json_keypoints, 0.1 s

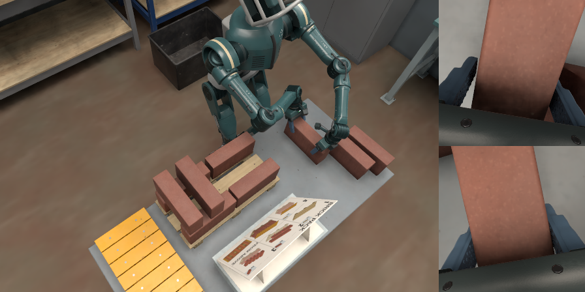R 365 64 87, 44 -1 -90, -2 -100 0, 67. L 517 59 86, -22 -1 -98, 1 100 -1, 78. Base. Camera 836 -899 1536, -37 34 -86, 63 78 4
{"right": {"points": [312.4, 64.6, 194.4, 366.2, 107.0, 86.7, 364.4, 20.1, 86.6]}, "left": {"points": [543.2, 60.1, 202.8, 517.4, 108.2, 85.3, 516.6, 10.3, 86.2]}, "base": [0.0, 0.0, 0.000]}

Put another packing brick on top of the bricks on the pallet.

{"right": {"points": [308.4, 65.6, 198.1, 360.5, 102.8, 89.7, 359.5, 26.7, 89.8]}, "left": {"points": [542.1, 60.4, 203.4, 516.8, 108.5, 85.7, 516.0, 10.6, 86.6]}, "base": [0.0, -0.2, 0.000]}
